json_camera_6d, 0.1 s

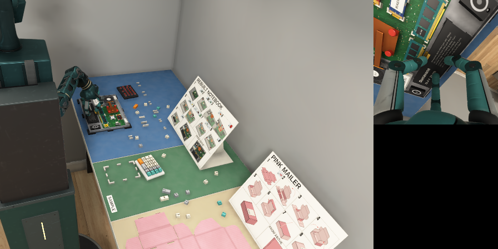R -520 -77 1797, -13 78 61, -90 15 -40, 41, tips 0 -29 152, 25 15 152, -25 14 152. Base. Camera 1139, 14 -78 -61
{"arm": {"position": [-0.520, -0.077, 1.797], "rotation": [0.406, 0.603, -0.687, -0.904, 0.154, -0.399], "gripper": 0.041, "thumb": [0.000, -0.029, 0.152], "index": [0.025, 0.015, 0.152], "middle": [-0.025, 0.014, 0.152]}, "base": [0.000, 0.000, 0.000]}

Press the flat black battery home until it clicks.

{"arm": {"position": [-0.521, -0.081, 1.796], "rotation": [0.404, 0.606, -0.686, -0.905, 0.153, -0.398], "gripper": 0.043, "thumb": [0.000, -0.030, 0.152], "index": [0.025, 0.015, 0.152], "middle": [-0.027, 0.015, 0.153]}, "base": [0.000, 0.000, 0.001]}
